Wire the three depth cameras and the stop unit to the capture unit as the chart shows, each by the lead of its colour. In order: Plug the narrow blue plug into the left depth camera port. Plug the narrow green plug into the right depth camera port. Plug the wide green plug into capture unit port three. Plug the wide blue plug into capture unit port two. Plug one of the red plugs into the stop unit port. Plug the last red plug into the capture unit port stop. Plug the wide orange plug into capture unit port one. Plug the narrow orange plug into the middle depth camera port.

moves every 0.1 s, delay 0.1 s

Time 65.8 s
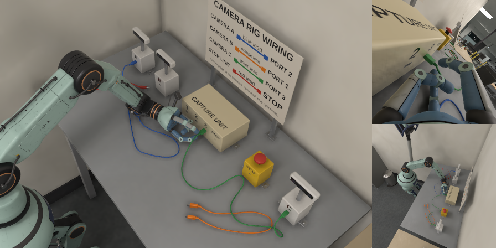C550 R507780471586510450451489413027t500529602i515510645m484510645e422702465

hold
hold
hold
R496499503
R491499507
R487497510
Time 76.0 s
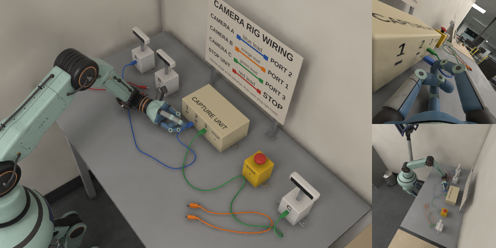C550 R496779480585504447447502415013t500529602i506504645m494504645e417705471

hold
hold
hold
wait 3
R501500502
R501500503
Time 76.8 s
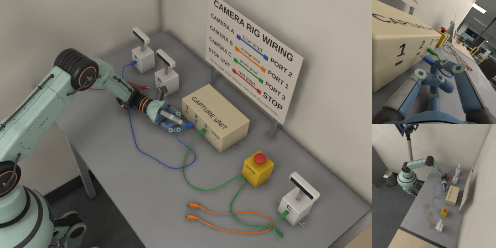C550 R496779480585504447447502415013t500529602i506504645m494504645e417705471

R502501503
R502500502
R503500502
R503500502
R503501502498499502500
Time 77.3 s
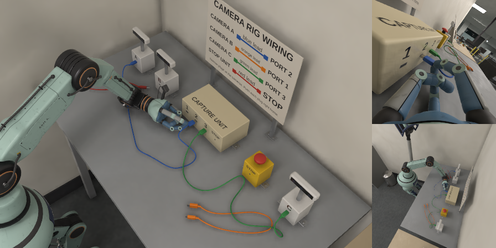C550 R497779481585504447447502415013t500529602i506504645m494505645e417706472

R503501502495498504500
R503501502493498506500
R504502503492497507500
R505501505495498505500
R507500506498499502500
